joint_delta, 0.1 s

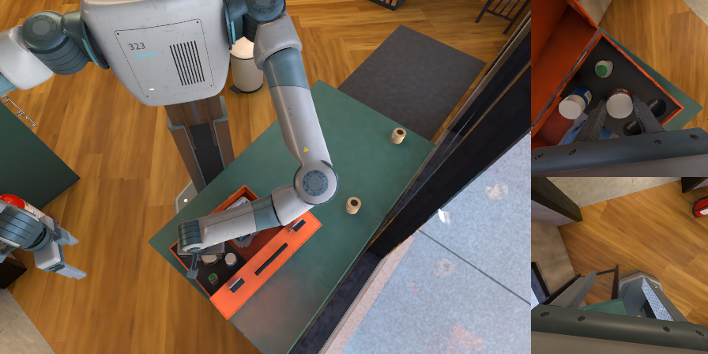R joints 73 73 -101 125 -111 71 -49, 422 -398 183, 0 0 -100, -97 -26 0, 100. L joints 66 10 -106 94 68 -73 81, 461 -32 63, -8 1 -100, -16 -99 0, 55. Torso joints 927. Base. Camera 790 96 1103, -48 10 -87, 21 98 -1

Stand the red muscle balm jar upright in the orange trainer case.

L500501500498501500497513 B500500500
